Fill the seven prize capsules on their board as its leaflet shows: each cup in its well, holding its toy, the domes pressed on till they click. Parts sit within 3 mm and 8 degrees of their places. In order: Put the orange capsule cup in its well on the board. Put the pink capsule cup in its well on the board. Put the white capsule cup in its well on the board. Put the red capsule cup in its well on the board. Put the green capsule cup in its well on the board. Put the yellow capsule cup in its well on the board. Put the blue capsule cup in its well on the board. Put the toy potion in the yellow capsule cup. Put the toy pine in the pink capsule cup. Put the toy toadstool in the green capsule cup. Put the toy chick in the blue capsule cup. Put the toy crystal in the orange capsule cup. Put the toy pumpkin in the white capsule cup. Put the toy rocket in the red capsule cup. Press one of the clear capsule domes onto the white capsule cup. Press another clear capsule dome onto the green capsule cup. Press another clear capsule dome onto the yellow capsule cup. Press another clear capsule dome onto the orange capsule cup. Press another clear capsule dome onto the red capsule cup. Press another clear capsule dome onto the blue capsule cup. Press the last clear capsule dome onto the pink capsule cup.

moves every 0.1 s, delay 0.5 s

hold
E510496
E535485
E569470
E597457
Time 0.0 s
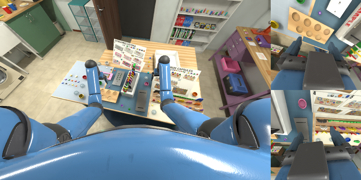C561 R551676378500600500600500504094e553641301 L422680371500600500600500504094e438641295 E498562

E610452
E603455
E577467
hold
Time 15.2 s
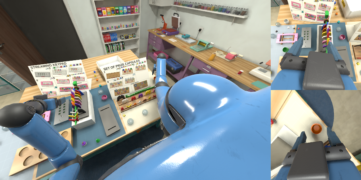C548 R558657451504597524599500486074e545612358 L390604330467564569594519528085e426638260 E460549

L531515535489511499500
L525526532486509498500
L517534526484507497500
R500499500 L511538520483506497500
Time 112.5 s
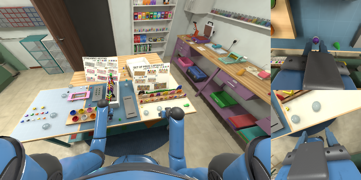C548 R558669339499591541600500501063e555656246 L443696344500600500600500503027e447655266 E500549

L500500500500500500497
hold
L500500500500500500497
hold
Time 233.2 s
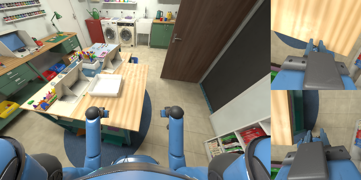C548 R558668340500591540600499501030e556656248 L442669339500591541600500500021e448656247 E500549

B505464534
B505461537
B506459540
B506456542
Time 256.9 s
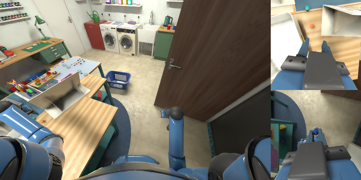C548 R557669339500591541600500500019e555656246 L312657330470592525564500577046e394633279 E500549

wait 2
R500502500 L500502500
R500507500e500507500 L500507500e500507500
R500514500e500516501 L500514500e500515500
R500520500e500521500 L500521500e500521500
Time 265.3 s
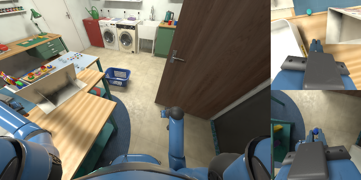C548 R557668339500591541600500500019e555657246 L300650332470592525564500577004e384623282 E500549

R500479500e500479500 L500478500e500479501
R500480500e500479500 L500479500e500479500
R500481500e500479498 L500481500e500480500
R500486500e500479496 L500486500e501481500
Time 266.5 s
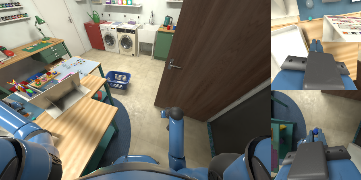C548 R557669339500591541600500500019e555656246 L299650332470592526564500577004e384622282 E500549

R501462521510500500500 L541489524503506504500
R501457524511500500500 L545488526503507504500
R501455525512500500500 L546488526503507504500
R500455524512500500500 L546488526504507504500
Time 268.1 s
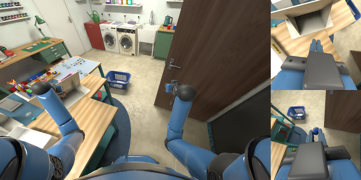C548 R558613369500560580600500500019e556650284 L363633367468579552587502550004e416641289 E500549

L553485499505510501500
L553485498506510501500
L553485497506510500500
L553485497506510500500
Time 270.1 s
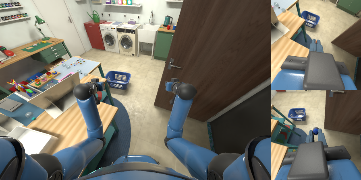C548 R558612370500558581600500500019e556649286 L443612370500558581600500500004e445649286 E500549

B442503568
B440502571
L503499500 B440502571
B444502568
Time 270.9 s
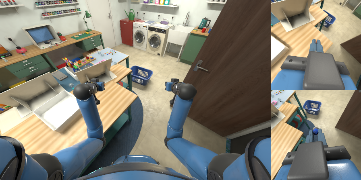C548 R558612370500558581600500500019e559649288 L443612370500558581600500500004e447649291 E500549

B491501511
B498502502
B498507499
B495512499
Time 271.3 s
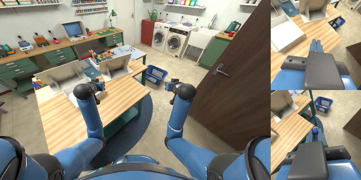C548 R558611370500558581600500500019e557649287 L443611370500558581600500500004e446649287 E500549

B491517500
B489522500
B486527500
B485531500
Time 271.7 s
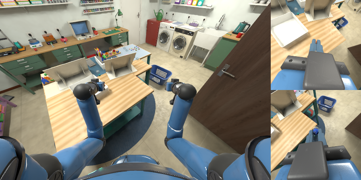C548 R558612370500558581600500500019e556649286 L443612370500558581600500500004e445649286 E500549

B483535500
B482538500
B480540500
B479543500
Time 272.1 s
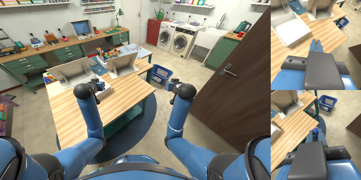C548 R558612370500558581600500500019e558649287 L443611370500558581600500500004e446649287 E500549

B478546500
B477548500
B477548500
B476548500
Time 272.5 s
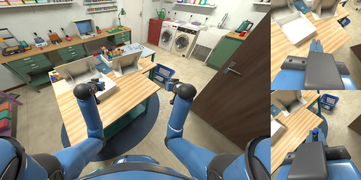C549 R558612370500558581600500500019e558649286 L443612370500558581600500500004e447649286 E500549

B476548500
B477548500
B478546500
B478544500
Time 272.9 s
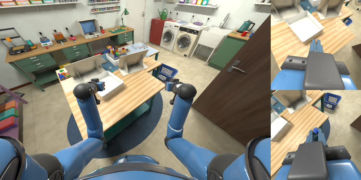C548 R558612370500558581600500500019e559649287 L443612370500558581600500500004e448649287 E500549

B479542500
B481540500
B483536500
B484532500
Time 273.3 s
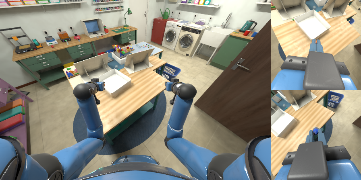C548 R558612370500558581600500500019e556649286 L443612370500558581600500500004e445649286 E500549

B486528500
B488524500
B491520500
B493515500
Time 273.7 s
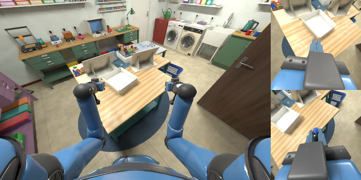C548 R558612370500558581600500500019e559649287 L443612370500558581600500500004e447649287 E500549

B496509500
B498504500
B499503498
B499508492
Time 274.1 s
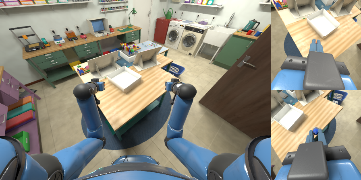C548 R558612370500558581600500500019e558649287 L443612370500558581600500500004e447649286 E500549

B499515486
B498522480
B498529474
L496500499500500499500 B498535469
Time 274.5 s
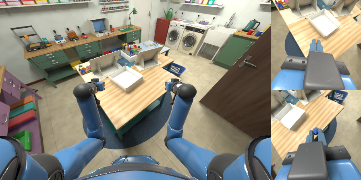C548 R558611370500558581600500500019e557649286 L443612370500558581600500500004e446649286 E500549

B497540464
B497544459
B497548455
B497552452
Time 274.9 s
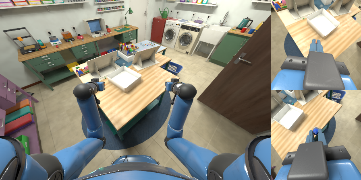C548 R558612370500558581600500500019e557649287 L442612370500558581600500500004e445649285 E500549

B497555449
B498557448
B497558447
B497559447
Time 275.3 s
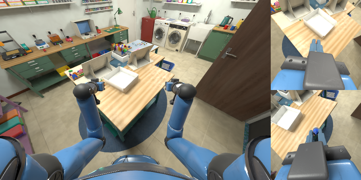C548 R558612370500558581600500500019e556649286 L443612370500558581600500500004e445649286 E500549

B497558447
B498556448
B497553450
B497551453
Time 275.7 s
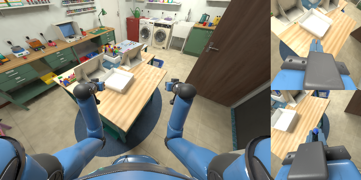C548 R558612370500558581600500500019e559649288 L443612370500558581600500500004e447649285 E500549

B497547457
R501500500 B498542461
B497537465
B497532471
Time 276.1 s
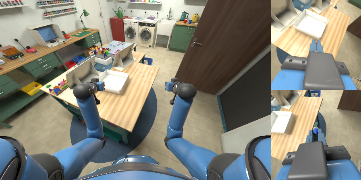C548 R558612370500558581600500500019e559649288 L443612370500558581600500500004e447649285 E500549

B498526477
B499519482
B499512488
B499506495
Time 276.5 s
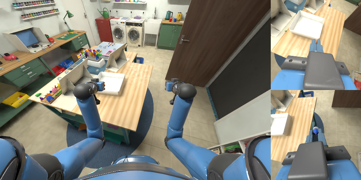C548 R558611370500558581600500500019e558649287 L443612370500558581600500500004e447649285 E500549

hold
hold
hold
hold
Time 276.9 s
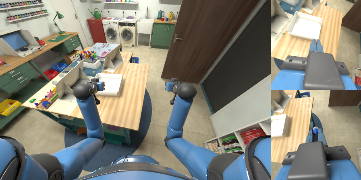C548 R558611370500558581600500500019e558649286 L443612370500558581600499500004e446649286 E500549

hold
hold
B500503499
B501508499
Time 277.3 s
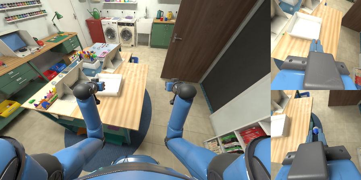C548 R558612370500558581600500500019e556649286 L443612370500558581600500500004e445649286 E500549

B501513499
B501518498
B501523497
B502527497
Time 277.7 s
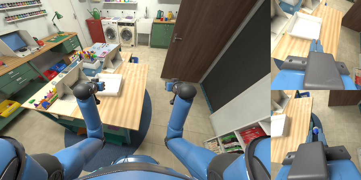C548 R558612370500558581600500500019e557649286 L443612370500558581600500500004e445649286 E500549

B502530497
B502535496
B503539495
B503543495
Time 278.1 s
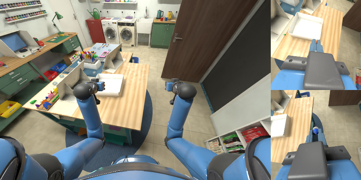C548 R558612370500558581600500500019e556649286 L442612370500558581600500500004e444649286 E500549

B503546495
B503549494
B504553494
B504556494
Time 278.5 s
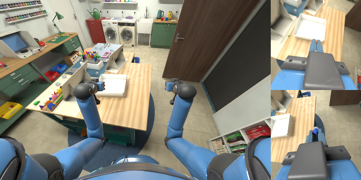C548 R558612370500558581600500500019e558649286 L442612370500558581600500500004e446649285 E500549

B504558493
B504560493
B505563493
B505564493
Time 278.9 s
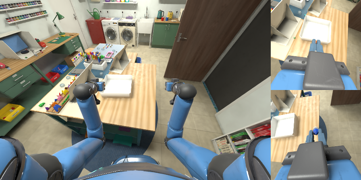C548 R558612370500558581600500500019e559649286 L443612370500558581600500500004e448649285 E500549

B504565492
B504566492
B505568492
B505568492
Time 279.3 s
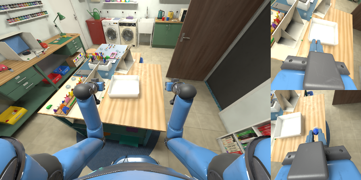C548 R558612370500558581600500500019e560649286 L443612370500558581600500500004e448649285 E500549

B505568492
B505567493
B505567493
B505566492
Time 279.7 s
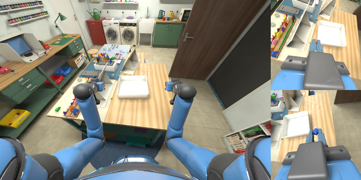C548 R558612370500558581600500500019e560649286 L443612370500558581600500500004e448649285 E500549

B504565492
B504563493
B504561493
B504559493
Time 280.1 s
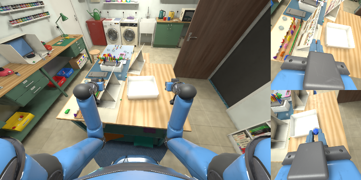C548 R558612370500558581600500500019e560649286 L443612370500558581600500500004e449649285 E500549

B504556494
B504554494
B504551494
B503548494
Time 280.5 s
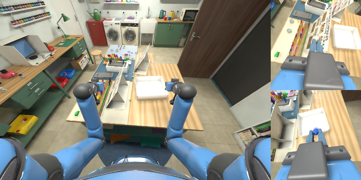C548 R558612370500558581600500500019e560649286 L443612370500558581600500500004e448649285 E500549

B503544495
B503540495
B503536496
B502532496
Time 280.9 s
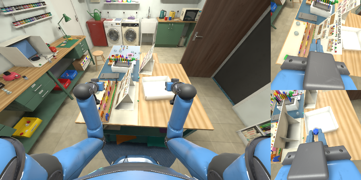C548 R558612370500558581600500500019e559649286 L443612370500558581600500500004e448649285 E500549

B502528497
B501524497
B501519498
B501515498
